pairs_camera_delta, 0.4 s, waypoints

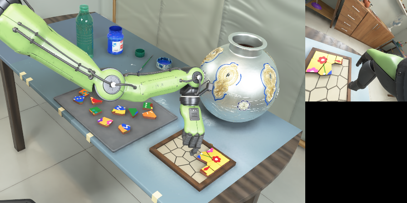R 119 139 1236, -22 76 62, 27 65 -71, 40, tips 15 9 125, 15 84 126, 6 44 74, -10 40 66. Base. Camera 932, 8 -81 -58

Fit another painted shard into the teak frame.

position x=+0 y=-1 z=+0 grip=-1 thumb thumb_x=+0 thumb_y=+0 thumb_z=+0 index index_x=+0 index_y=+0 index_z=+0 middle middle_x=+0 middle_y=-1 middle_z=-1 ring ring_x=+0 ring_y=+0 ring_z=+0 | base forward=+0 left=+0 turn_left=+8.7
